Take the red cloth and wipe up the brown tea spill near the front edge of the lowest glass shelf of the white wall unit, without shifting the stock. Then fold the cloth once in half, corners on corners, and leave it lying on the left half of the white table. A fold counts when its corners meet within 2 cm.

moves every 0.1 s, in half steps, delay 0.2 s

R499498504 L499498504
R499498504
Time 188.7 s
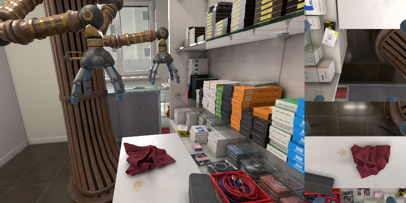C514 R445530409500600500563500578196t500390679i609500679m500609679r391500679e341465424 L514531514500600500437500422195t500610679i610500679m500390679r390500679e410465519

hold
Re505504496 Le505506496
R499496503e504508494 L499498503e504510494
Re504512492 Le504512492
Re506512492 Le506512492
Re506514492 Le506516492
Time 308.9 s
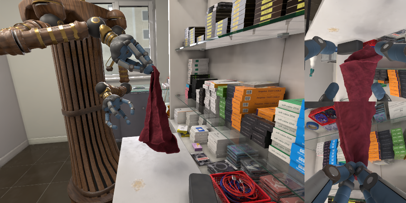C514 R492507416574562475564444553003t500491681i508502683m502514684r488498684e344483399 L454577461555554437528559575100t500560679i560500679m500440679r440500679e435557607

hold
hold
hold
hold
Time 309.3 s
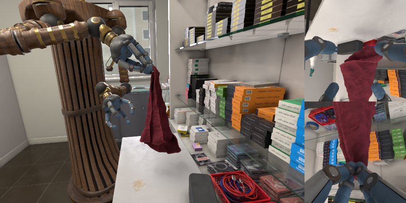C514 R492507416574562475564444553003t500491681i508502683m502514684r488498684e344483399 L454577461555554437528559575100t500560679i560500679m500440679r440500679e435557607

hold
hold
hold
hold
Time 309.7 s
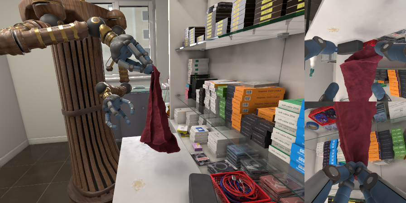C514 R492507416574562475564444553003t500491681i508502683m502514684r488498684e344483399 L454577461555554437528559575100t500560679i560500679m500440679r440500679e435557607

hold
R499498503500498500500
R499498503500494500500
R501498502500490500500
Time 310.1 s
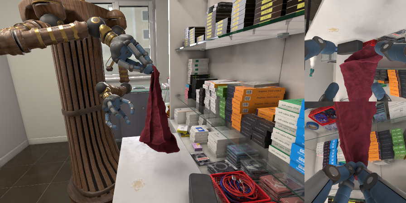C514 R492507416575562475564444553003t500491681i508502683m502514684r488498684e344483399 L454577461555554437528559575100t500560679i560500679m500440679r440500679e435557607

R501498502500486500500e483480495
R499498503500482500500
R498498501500478500500
R499500498500472500500
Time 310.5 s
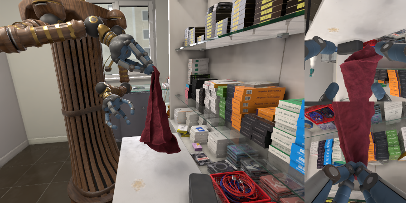C514 R492507415576562482559444558003t500491681i508502683m502514684r488498684e341480399 L454577461555554437528559575100t500560679i560500679m500440679r440500679e435556607

R499498498500468500500
R499498498500466500500
R501496496500464500500e489436487
R501496496500464500500
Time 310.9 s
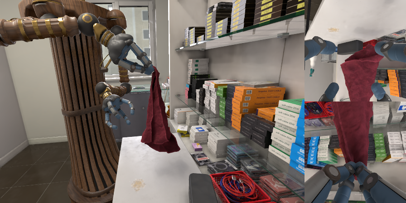C514 R492508415578562498546444569003t500491681i508502683m501514684r488498684e336472397 L454577461555554437528559575100t500560679i560500679m500440679r440500679e435556607

R501496497500466500500
R502498499500466500500e509490497
R501498497500464500500
R501496497500464500500
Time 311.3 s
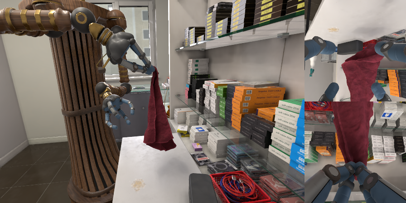C514 R492507414576562518526445579003t500491681i508502683m501514684r488498684e335462395 L454577461555554437528559575100t500560679i560500679m500440679r440500679e435557607

R502498499502464499500
R503498501500464500500e539530501
R503498501500466500500
R504496501500466500500t500517490
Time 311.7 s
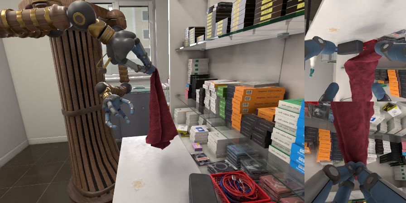C514 R492508414568562539504444583003t500491681i508502683m501514684r488498684e340467395 L454577461555554437528559575100t500560679i560500679m500440679r440500679e435556607

R502498499500466500500
R502498499500470500500e551504499
R503498501500476500500
R501498502498480501500
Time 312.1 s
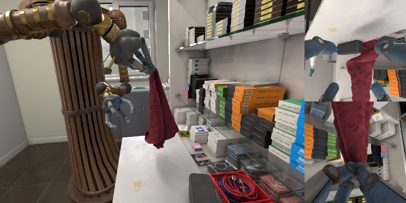C514 R493507413557562555483444581003t500491681i508502683m501514684r488498684e350471395 L454577461555554437528559575100t500560679i560500679m500440679r440500679e435556607

R501498502498484501500
R501498502500488500500
R501498502500494500500
hold
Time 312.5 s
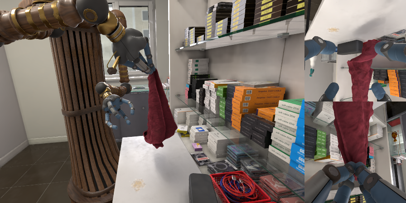C514 R493507413548562562471444578003t500491681i508502683m501514684r488498684e357471395 L454577461555554437528559575100t500560679i560500679m500440679r440500679e435557607

hold
hold
hold
hold
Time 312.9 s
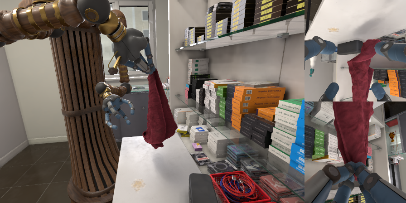C514 R493507413547562563470444577003t500491681i508502683m501514684r488498684e359471395 L454577461555554437528559575100t500560679i560500679m500440679r440500679e435557607

R499498504500498500500
hold
hold
hold
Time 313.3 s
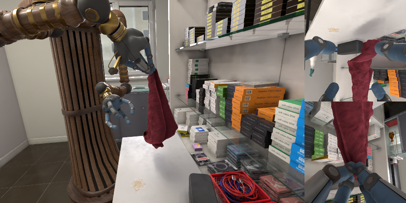C514 R493507413547562563470444577003t500491681i508502683m501514684r488498684e359471395 L454577461555554437528559575100t500560679i560500679m500440679r440500679e435557607

hold
hold
hold
Lt500499500i499500500r501500500
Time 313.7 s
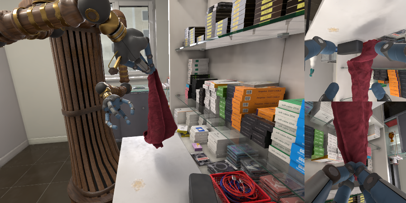C514 R493507413547562563470444577003t500491681i508502683m501514684r488498684e359471395 L454577461555554437528559575100t500560679i560500679m500440679r440500679e435557607

R499498503 L501498504t500494500i495500500m500505500r505500500
R497498503500498500500 L506498504500502500500
R494498502498494501500 L510498505500506500500t500494500i495500500m500505500r505500500e510496505
R494496502498490501500 L515498505500508500500i496500500m500505500r504500500e514496510
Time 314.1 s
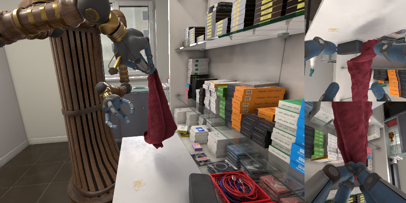C514 R493507413546562563469444577003t500491681i508502683m501514684r488498684e359471395 L454577462555554437528559575094t500556679i557500679m500442679r442500679e435557607

R492496501498486501500 L521498505500510500500t500496499i495500499m500505499r505500499
R490498501498484501500 L526498508500512500500t500500499i498500500m500502500r502500500
R489496500498482501500e528490501 L531496510498514501500t500501500
R487496498498478501500e534486501 L533496509498516501500
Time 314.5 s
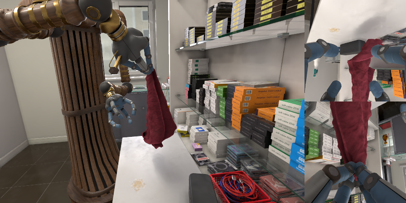C514 R491507413541563566463445575003t500491681i508502683m501514684r488498684e362470395 L458577462551555433533559574083t500551679i552500679m500448678r448500679e438556610

R485496499498476501500e535488502 L538496510500518500500
R485496501498476501500e535486502 L538496510500518500500
R485498499496476501500 L538498510498518501500
R485498499496476501500 L537496508497518499500
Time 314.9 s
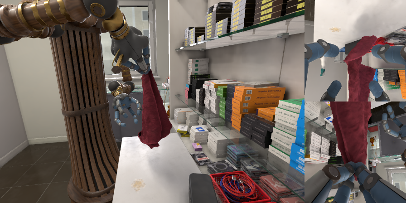C514 R488507412530564571452446569003t500491681i508502683m501514684r488498684e367468395 L465577463542555428542559569085t500553679i552500679m500447679r448500679e441555616

R485496499498478501500 L538494510497518499500
R485496501498478501500 L538496510498520501500
R485496501496476501500 L537496508500520500500
R485498499496476501500 L537496508500518500500
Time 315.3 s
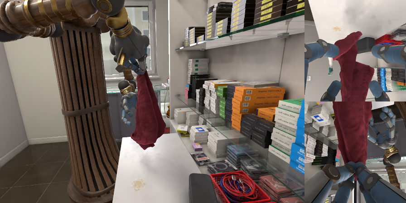C514 R484507411517565574441447560003t500492681i508502683m501514684r488498684e373466396 L473576464532554422551560562085t500553679i552500679m500447679r448500679e445553622

R485498499498476501500e541484507 L538496510498518501500
R485498499498476501500e539482507 L538498510498518501500
R485496501496478501500e541486507 L538496510497518499500
R485496501496478501500e537488508 L535496509499516498500
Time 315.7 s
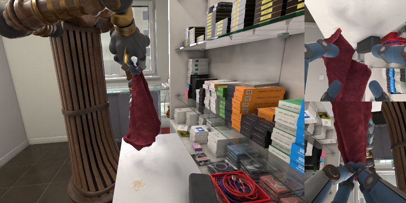C514 R480507410503566575431448550003t500492681i508502683m501514684r488498684e380463397 L481576466520554418559560554085t500553679i552500679m500447679r448500679e451551626

R488496502498480501500e535490509 L533498509500514500500
R489498500498482501500e529488509 L528496507498514501500
R490498501498486501500 L523496505498512501500
R492496503498490501500 L517496505500508500500e518494496
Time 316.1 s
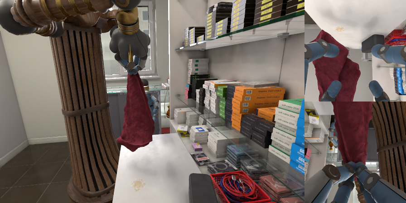C514 R477507409492568573424448539003t500492681i508502683m501514684r488498684e386460398 L488575467510553416566560546085t500553679i552500679m500447679r448500679e460549628

R494496502498492501500 L510496505500504500500e500500494
R494498502 L504498505500504500500e493504492
R497498503500498500500
L501498502
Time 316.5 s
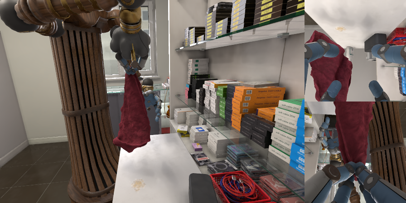C514 R476507409486568572421448534003t500492681i508502683m501514684r488498684e388458398 L492575467505553416568560542085t500553679i552500679m500447679r448500679e464547628

R499498504
hold
hold
hold
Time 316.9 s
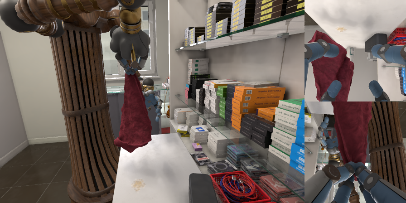C514 R476507409486568572421448534003t500492681i508502683m501514684r488498684e388458398 L492575467505553416568560542085t500553679i552500679m500447679r448500679e464547628

hold
hold
hold
hold
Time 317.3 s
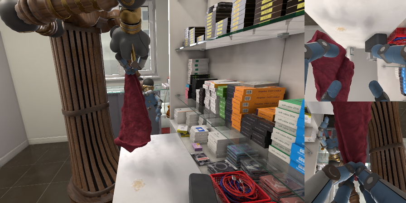C514 R475507409486568572421448534003t500492681i508502683m501514684r488498684e388458398 L492575467505553416568560542085t500553679i552500679m500447679r448500679e464548628

hold
L497498492t500498500i498500500m500501500r502500500
L497498480500502500500t500492500i492500500m500507500r507500500
L499500462499504498500t500488500i488500500m500512500r512500500e468524441
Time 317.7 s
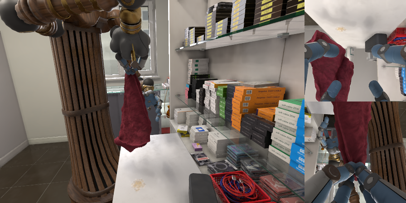C514 R476507409486568572421448534003t500492681i508502683m501514684r488498684e388458398 L492575467505553416568560542085t500552679i552500679m500447679r448500679e463548628

L502500446497506499500t500496500i493500500m500508500r507500500e435536413
L499498439498506501500t500496499i494500499m500505499r506500499e420536395
L499496439500504500500t500497500i498500500m500501500r502500500
L500498445500504500500t500498499i497500499m500502499r503500499
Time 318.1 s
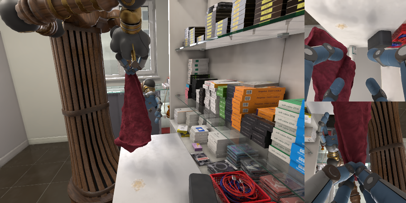C514 R476507409486568572421448534003t500492681i508502683m501514684r488498684e388459398 L492575457501553415570560538067t500544679i543500679m500457679r457500679e457552616

L497500456t500496499i493500498m500507498r507500498
L497500463t500499500i499500500m500502500r501500500e411502398
L497498463499500498500t500499500i499500500r501500500e414494395
L500496460t500502501i503500501m500497502r498500501e429488396
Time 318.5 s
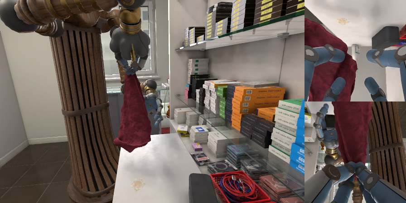C514 R475507409486568572421448534003t500492681i508502683m501514684r488498684e388458398 L492575445499553415571560536059t500540678i537500678m500461677r462500678e440556595

L499498460t500499500i499500500m500501500r501500500
L500496464t500496499i493500498m500507498r506500498
L499496475t500500501i501500500m499500500r499500500
L500498487t500501501i503500501m500499501r498500501
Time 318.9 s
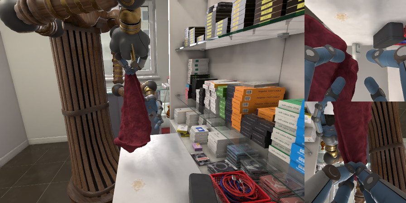C514 R475507409486568572421448534003t500492681i508502683m501514684r488498684e388459398 L492575435498552415572560535060t500540678i538500678m500460678r462500678e426555576

L499496496
hold
hold
hold
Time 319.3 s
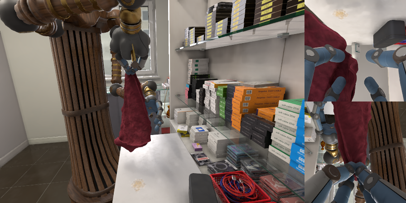C514 R476507409486568572421448534003t500492681i508502683m501514684r488498684e388459398 L492575432499552415571560536059t500539679i539500679m500461679r461500679e423553569

hold
hold
hold
hold
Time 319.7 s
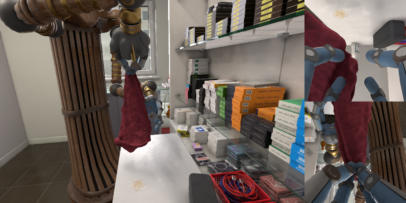C514 R475507409486568572421448534003t500492681i508502683m501514684r488498684e388459398 L492575432499552415571560536059t500539679i539500679m500461679r461500679e423553569

hold
L499500503t500494500i495500500m500505500r505500500
hold
L499500504t500494500i495500500m500505500
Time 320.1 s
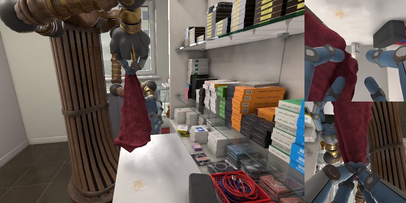C514 R475507409486568572421448534003t500492681i508502683m501514684r488498684e388459398 L492575432499552415571560536059t500539679i539500679m500461679r461500679e423553569

L499500504t500494500i495500500m500505500r505500500
Lt500494500i495500500m500505500r505500500
Lt500494500i495500500m500505500r505500500
Lt500494500i495500500m500506500r505500500
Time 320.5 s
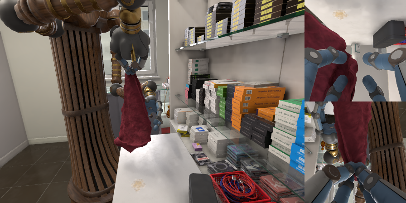C514 R475507409486568572421448534003t500492681i508502683m501514684r488498684e388459398 L492575432499552415571560536044t500531679i533500679m500467679r467500679e423553569

Lt500494500i495500500m500506500r505500500
Lt500494500i495500500m500506500r505500500
Lt500494500i495500500m500506500r505500500
Lt500494500i495500500m500506500r505500500
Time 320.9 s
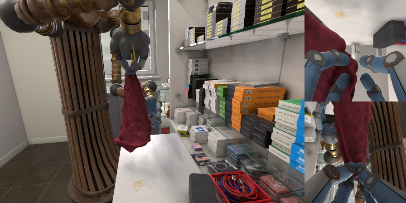C514 R475507409486568572421448534003t500492681i508502683m501514684r488498684e388459398 L492575432499552415571560536030t500523679i527500679m500474679r473500679e423553569

Lt500494500i494500500m500506500r505500500
Lt500494500i494500500m500506500r505500500
Lt500494500i494500500m500506500r506500500
Lt500494499i494500499m500507499r506500499
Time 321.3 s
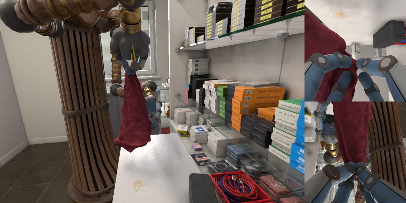C514 R475507409486568572421448534003t500492681i508502683m501514684r488498684e388459398 L492575432499552415571560536016t500516680i521500679m500480680r478500679e423553569

Lt500494499i494500499m500507499r506500499
Lt500494500i494500500m500507500r506500500
Lt500494500i494500500m500506500
Lt500492500i493501499m499508500r506500500
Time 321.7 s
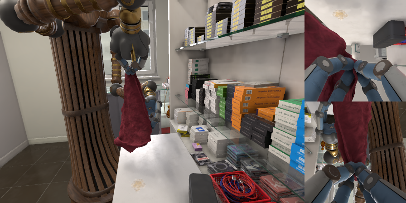C514 R475507409486568572421448534003t500492681i508502683m501514684r488498684e388459398 L492575432499552415571560536003t500510680i516500679m500487680r484500679e423553569

Lm499509500r508499498
Lt500494498i496501497m499505497r510499498
Lt500495496r512499499
Lt500494496i494502497m499506495
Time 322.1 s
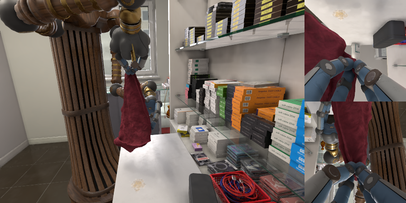C514 R475507409486568572421448534003t500492681i508502683m501514684r488498684e388459398 L492575432499552415571560536001t500508683i515498682m501488684r485501682e423553569

Lt500489495i487502494m499518493r513499491
Lt500484493i481502490m499525490r520500485
Lt500480490i476502486m499529485r525499481
Lm499529484
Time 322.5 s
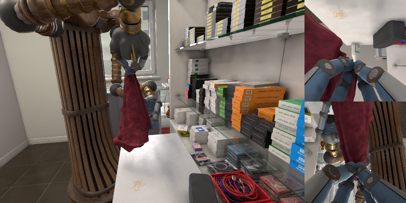C514 R475507409486568572421448534003t500492681i508502683m501514684r488498684e388459398 L492575432499552415571560536000t500508683i514498681m501488683r487501684e423553569

Lt500479489
L499500503r524498485
hold
hold
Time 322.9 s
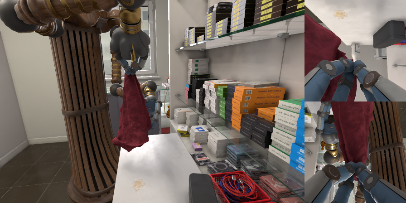C514 R475507409486568572421448534003t500492681i508502683m501514684r488498684e388459398 L492575432499552415571560536000t500508683i512498680m501489684r487502682e423553569

hold
hold
hold
hold
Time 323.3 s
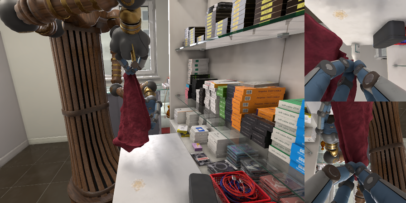C514 R475507409486568572421448534003t500492681i508502683m501514684r488498684e388459398 L492575432499552415571560536000t500508683i512498680m501489684r487502682e423553569

hold
hold
hold
hold
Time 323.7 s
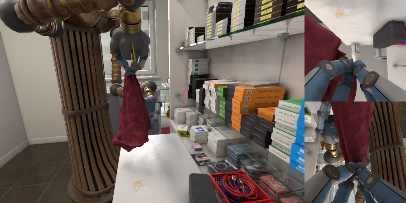C514 R475507409486568572421448534003t500492681i508502683m501514684r488498684e388459398 L492575432499552415571560536000t500508683i512498680m501489684r487502682e423553569

hold
hold
hold
hold
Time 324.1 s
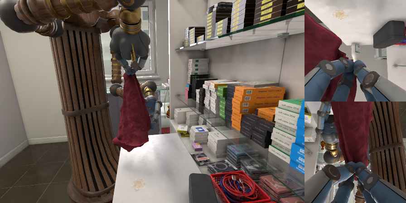C514 R475507409486568572421448534003t500492681i508502683m501514684r488498684e388459398 L492575432499552415571560536000t500508683i512498680m501489684r487502682e423553569

R494498502498502501500 L491492510500498500500
R489500498498504501500 L483486517500496500500
R483500493498508501500 L471476527500494500500
R478502491496512499500 L463468532500492500500
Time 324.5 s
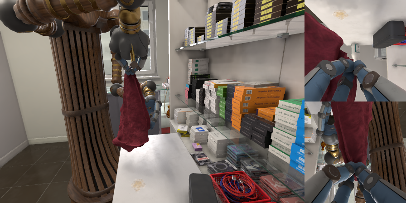C514 R475507409486569571422448535003t500492681i508502683m501514684r488498684e388459398 L491574433500553415571560537000t500508683i512498680m501489684r487502682e423553571

R475502490494514500500 L461464533500492500500
R475502490494514500500 L465464532498492501500
R480502490496512501500 L466468529498492501500e561500563
R480502490496512501500 L462470531498492501500e538498548
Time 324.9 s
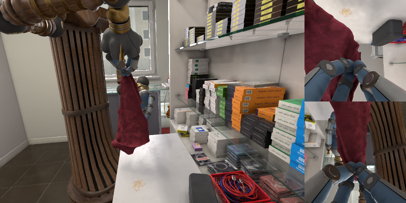C514 R470508406492571570425449543003t500492681i508502683m501514684r488498684e380460396 L483567439505553415569560542000t500508683i512498680m501489684r487502682e433557587

R471504485494516500500 L453460540498490501500e526496548
R461506480492520501500 L439448549498488501500e517496549
R459508481492522501500e436496493 L431444552498486501500
R460510484492522501500e441502496 L431444550500486500500
